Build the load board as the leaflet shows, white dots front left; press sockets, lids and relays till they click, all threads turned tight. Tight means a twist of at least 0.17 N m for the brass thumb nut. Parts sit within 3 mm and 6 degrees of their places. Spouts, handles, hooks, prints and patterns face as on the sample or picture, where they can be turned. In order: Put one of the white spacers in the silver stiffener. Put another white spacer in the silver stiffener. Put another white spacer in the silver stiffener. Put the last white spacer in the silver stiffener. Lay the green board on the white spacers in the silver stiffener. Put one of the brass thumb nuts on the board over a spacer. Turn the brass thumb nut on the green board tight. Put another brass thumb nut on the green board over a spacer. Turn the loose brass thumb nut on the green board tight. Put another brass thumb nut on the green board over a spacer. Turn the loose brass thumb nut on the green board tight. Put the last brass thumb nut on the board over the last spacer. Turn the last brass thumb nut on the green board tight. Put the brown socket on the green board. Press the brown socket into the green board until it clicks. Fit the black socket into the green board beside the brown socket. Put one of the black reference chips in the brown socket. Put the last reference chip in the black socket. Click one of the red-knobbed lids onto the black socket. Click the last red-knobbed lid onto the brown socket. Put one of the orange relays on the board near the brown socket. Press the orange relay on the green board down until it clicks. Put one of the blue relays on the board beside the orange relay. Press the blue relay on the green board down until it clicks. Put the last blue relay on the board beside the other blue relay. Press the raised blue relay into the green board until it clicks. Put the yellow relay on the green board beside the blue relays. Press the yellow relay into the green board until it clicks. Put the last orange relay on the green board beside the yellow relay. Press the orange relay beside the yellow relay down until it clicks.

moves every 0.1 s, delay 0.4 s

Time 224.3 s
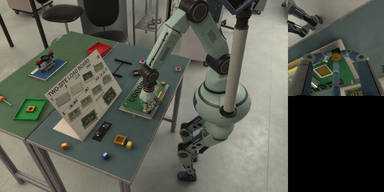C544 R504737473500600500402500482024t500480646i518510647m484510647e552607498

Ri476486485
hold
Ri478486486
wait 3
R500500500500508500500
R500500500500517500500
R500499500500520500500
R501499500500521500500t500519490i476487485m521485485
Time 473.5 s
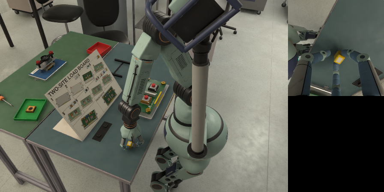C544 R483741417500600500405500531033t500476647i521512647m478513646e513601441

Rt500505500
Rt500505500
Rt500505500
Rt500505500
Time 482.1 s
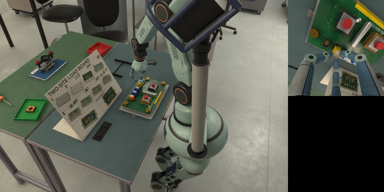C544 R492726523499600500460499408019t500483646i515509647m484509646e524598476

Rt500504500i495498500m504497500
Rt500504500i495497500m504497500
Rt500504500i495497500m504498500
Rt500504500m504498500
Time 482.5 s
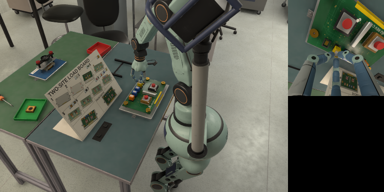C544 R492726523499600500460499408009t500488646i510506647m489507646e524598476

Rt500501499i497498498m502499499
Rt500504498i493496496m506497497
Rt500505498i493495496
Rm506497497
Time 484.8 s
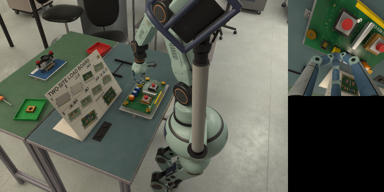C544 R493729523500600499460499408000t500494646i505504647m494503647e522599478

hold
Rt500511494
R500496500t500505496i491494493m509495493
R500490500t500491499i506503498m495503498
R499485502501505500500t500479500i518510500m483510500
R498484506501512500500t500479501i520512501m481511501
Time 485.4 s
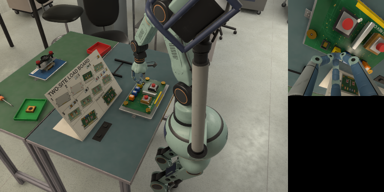C544 R492729523500600499460499408000t500494646i505504647m493503647e522599478

R495489512500521500500
R493495517500531500500
R491498521500538500500m497502500
R491500522500542500500i501500500m500501500
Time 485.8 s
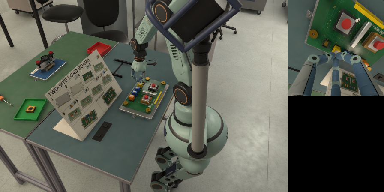C544 R492724524500600500452500412027t500476646i517510646m482510646e525598475

R491501522500544500500
R490501523501544500500
R490501523501544500500
R491501523500544500500
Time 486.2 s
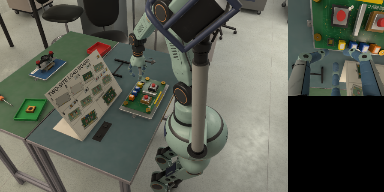C544 R489722531500600500418500443043t500471647i525515647m474514647e522600480

R490501523500544500500
R489501523501544500500
R487501523501544500500
R485501522500543500500
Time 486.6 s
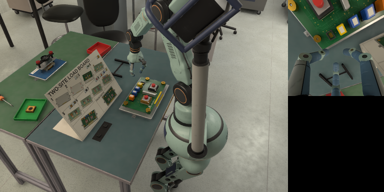C544 R485723541500600500400500507043t500471647i526515647m475515646e519604487

R482501522500544500500
R478501522501545500500
R471501521501544500500
R464502520501543500500
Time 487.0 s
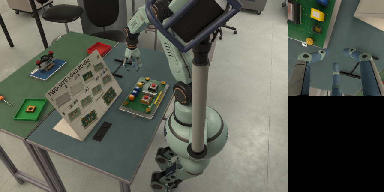C544 R480723551500600499426501567043t500471647i526515647m475515646e515609494

R455502518501539500500
R449502514501532501500
R445502511501528501500
R444502509501525500500
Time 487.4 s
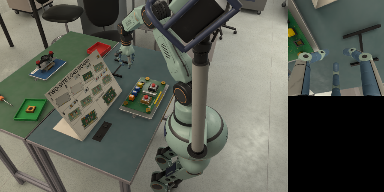C544 R468723561500600499484501599043t500471647i526515647m475515646e508617501

R444502505500523500500
R444503501500521501500
R448503491501517501500
R453503481501513501500
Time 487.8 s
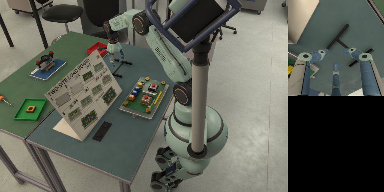C544 R446724567501600499532501595043t500471647i526515647m475515646e496632507

R459502473501509501500
R463503468500505501500
R465503464500503501500
R467503463500503501500
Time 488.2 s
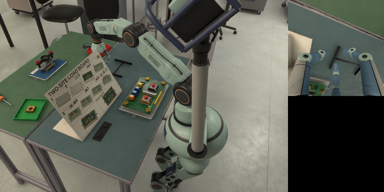C544 R422725565501600499558500582043t500471647i526515647m475515646e484650508

R470503463500502500500
R475504463500502500500
R480503464
R485502464
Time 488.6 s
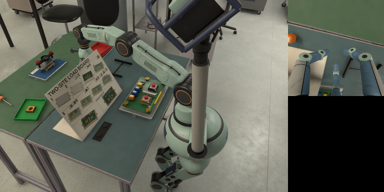C544 R406726550500600499564501577043t500471647i526515647m475515646e476656501

R487503463
R488503463
R493505466
R498507470
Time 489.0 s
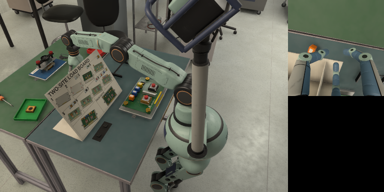C544 R396728534500600499566500575043t500471647i526515647m475515646e472657493

R502508478
R505508486
R504506493
hold
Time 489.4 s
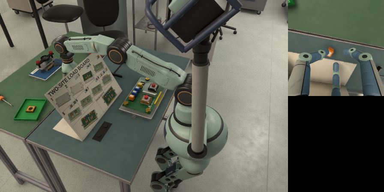C544 R392730519500600499566500575043t500471647i526515647m475515646e470651485

hold
hold
hold
hold
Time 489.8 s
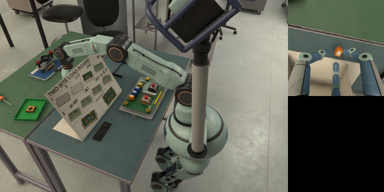C544 R393733513500600499566500575043t500471647i526515647m475515646e471648483

hold
R500505500
R500510501
R500513501
R500514500
R500512500
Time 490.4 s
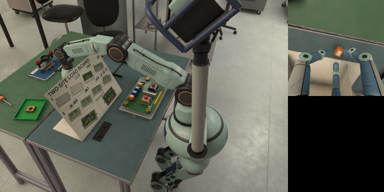C544 R393733513500600499566501575043t500471647i526515647m475515646e471648483

R500510500
R500506500
hold
hold
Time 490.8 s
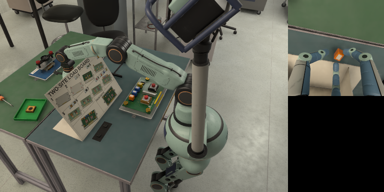C544 R393740513500600499566501575043t500471647i526515647m475515646e470651484

Rt500505500i495497500m504498500
hold
Rt500505500i495497500m504498500
Rt500505500i494497499m504497500
Rt500505500i495497499m504497500
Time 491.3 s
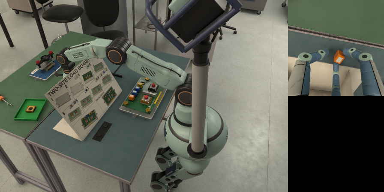C544 R393741513500600499566501575043t500471647i526515647m475515646e470652484

Rt500505500i499500500m500500499
Rt500505500m500501500
Rt500505500
Rt500505500
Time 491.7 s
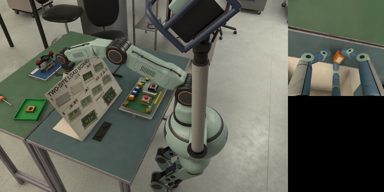C544 R393741513500600499566501575030t500478647i520511647m479511647e470652484

Rt500505500
Rt500505500
Rt500505500
Rt500505500
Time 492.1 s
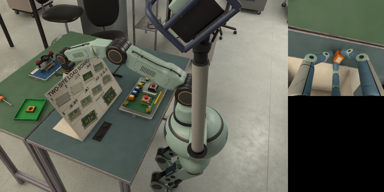C544 R393741513500600499566501575027t500484647i520511647m478512647e470652484

Rt500505500
Rt500505500
Rt500502498i495497498m505497498
Rt500504497i490494496m509495496
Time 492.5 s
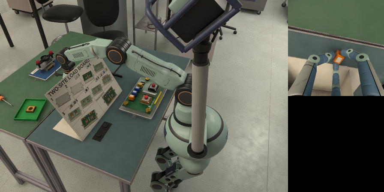C544 R393741513500600499566501575023t500490647i520511647m478512647e470652484

Rt500506496i486492494m514492494
Rt500506496i488494494m512494495
hold
hold
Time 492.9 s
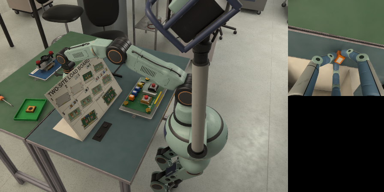C544 R393741513500600499566501575020t500494646i520511647m479512647e470652484

R500496500i488496495
R499490501
R496484503
R493480506
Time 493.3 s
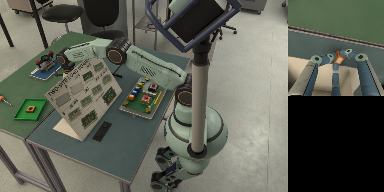C544 R393741513500600499566501575017t500494645i518509646m479511646e470652484

R494479514
R498480524
R505486535t500505498m512496495
R512492542
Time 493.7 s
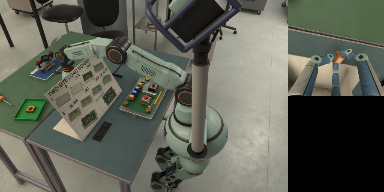C544 R392735514500600499566501575017t500494645i518510646m479510646e470652484

R516496544
R518496544500499500500
R523496542
R528496542501498500500
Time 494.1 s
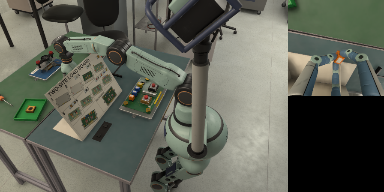C544 R392728526500600499566501575017t500494645i518510646m479510646e471657491

R532496540501497500500
R535497538500497500500
R537496536500496500500
R539496533500494500500
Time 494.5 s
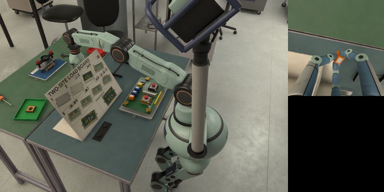C544 R402726546500600499565501576017t500494645i518510646m479511646e476657501

R545496525500491500500
R550496517500487500500
R553496506500482500500m513496495
R555496497500478500500
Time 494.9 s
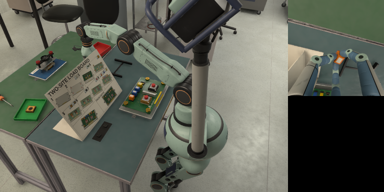C544 R417725562500600499560501580017t500494645i518510646m479511646e484649508

R555496492500477500500
R556497490500475499500
R555497488499469499500
R551498486499464500500t500504498i487497495
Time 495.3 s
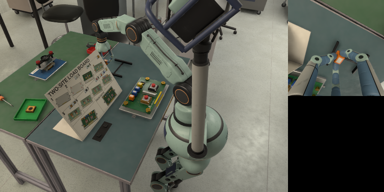C544 R440723568499600499540501591017t500494645i518510646m480511646e497631507

R542499485499460500500
R534499484499457500500
R528500483500455500500
R524501484500456500500
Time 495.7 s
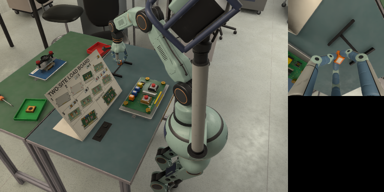C544 R464722564498600499499501600017t500494645i518510646m480511646e509616501

R520501484499456500500
R517500484499456500500
R516500484500456501500
R515501484500456501500
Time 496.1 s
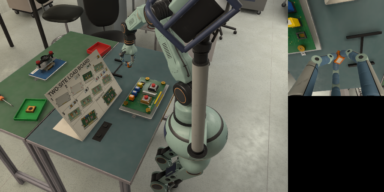C544 R480722555498600498432500573017t500494645i518510646m480511646e516609495

R514501484500456501500
R513502484500455501500
R512502484500456501500
R512501484500456501500
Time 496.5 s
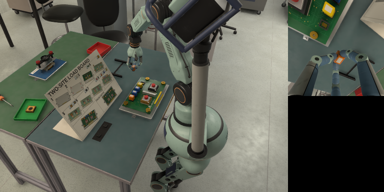C544 R486722549498600497403499523017t500494645i518510646m480511646e519605490

R513501484499456501500
R512502485499458501500
R510506487500464501500
R508510490500471501500
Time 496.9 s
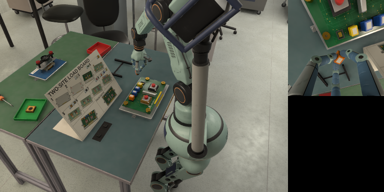C544 R492723542498600497410497457017t500494645i518510646m480511646e522602486

R505512494500483501500
R502512498500493500500
R501507500500498500500
hold
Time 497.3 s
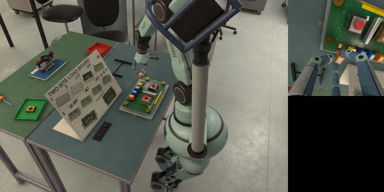C544 R497725536498600496449495414017t500494645i518510646m480511646e524601484

R500500499
hold
Rt500503498i486496494m514497494
hold
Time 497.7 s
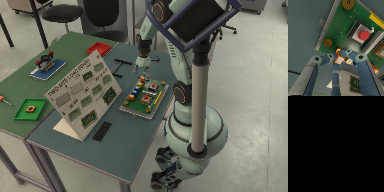C544 R498729535498600496459495409017t500494645i518510646m480511646e523601485

hold
R500501500500499501500t500503499
R500504501m513496495
R500506501499499501500
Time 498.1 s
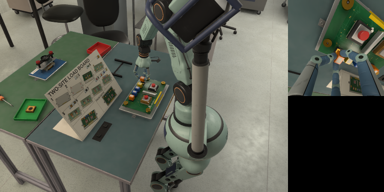C544 R498729535498600496459495409017t500494645i518510646m480511646e523601485

R500505500
R500505500i486497494
R500505500
R500505500
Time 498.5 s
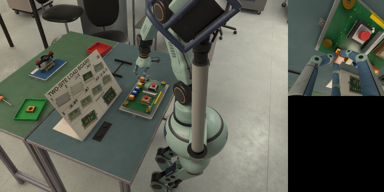C544 R498730535497600495460495409018t500494646i518510646m480511646e522602487

hold
hold
hold
Rt500501500i493498498m507498498
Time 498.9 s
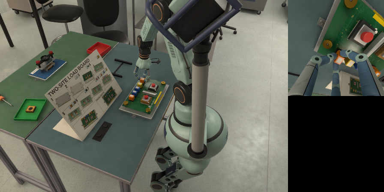C544 R498732535497600495460494408017t500494646i518510646m480511646e522603488

R500502499t500501500i499500500m501500500
Rt500498500i502501500m498501500
Rt500496500i503503500m497502500
R499501500t500482500i509506500m491506500
R499499500t500481500i511507500m490507500
R500494500t500485500i506504500m494504500
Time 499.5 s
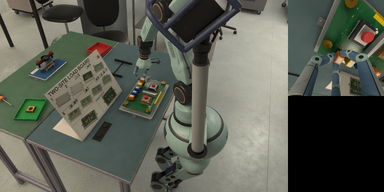C544 R498732535496600495460494408019t500493646i519510646m479511646e522603488

R500490500i499500500m501500500
R499488498501500500500i495498500m506497500
R498487496502500499500
R497490494503500498500
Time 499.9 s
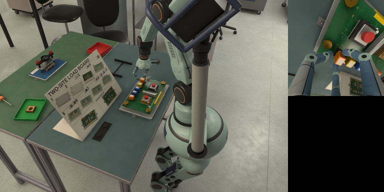C544 R497732535497600495461494408044t500477646i528516646m470517646e522603487

R497494494504500498500
hold
hold
R500500500
